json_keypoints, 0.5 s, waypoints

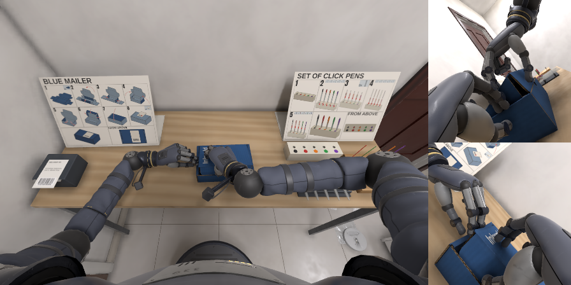R 436 2 97, 29 16 -95, 84 43 33, 52, tips 16 13 125, 24 81 125, 7 80 126, -10 40 66, -21 39 59. L 460 80 64, 9 -80 -59, -5 59 -80, 15, tips 15 -31 124, 24 -61 125, 10 -62 125, -10 -40 66, -21 -39 59. Base. Head 0 54. Camera 121 -1 671, 58 0 -81, 0 -100 0
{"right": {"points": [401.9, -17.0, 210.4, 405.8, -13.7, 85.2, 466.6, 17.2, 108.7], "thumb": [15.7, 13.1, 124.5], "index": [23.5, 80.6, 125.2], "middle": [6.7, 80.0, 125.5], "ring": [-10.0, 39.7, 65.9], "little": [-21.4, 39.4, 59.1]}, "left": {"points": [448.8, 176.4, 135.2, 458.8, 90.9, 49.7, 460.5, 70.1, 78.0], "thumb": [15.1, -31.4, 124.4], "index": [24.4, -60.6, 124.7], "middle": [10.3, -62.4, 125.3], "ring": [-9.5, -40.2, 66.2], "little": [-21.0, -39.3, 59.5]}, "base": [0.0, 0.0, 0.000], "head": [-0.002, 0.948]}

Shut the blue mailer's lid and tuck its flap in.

{"right": {"points": [403.3, -21.8, 209.6, 399.1, -24.0, 83.1, 468.6, 9.7, 105.9], "thumb": [12.7, 9.8, 124.2], "index": [23.6, 87.0, 125.2], "middle": [6.7, 85.1, 125.5], "ring": [-10.0, 39.8, 65.8], "little": [-21.1, 39.3, 59.1]}, "left": {"points": [445.9, 174.9, 123.8, 454.1, 87.3, 41.5, 455.3, 74.6, 57.8], "thumb": [15.2, -31.8, 124.7], "index": [24.0, -60.0, 124.9], "middle": [5.4, -41.9, 115.5], "ring": [-9.8, -40.2, 66.4], "little": [-20.7, -39.3, 59.5]}, "base": [-0.2, 0.0, 0.000]}
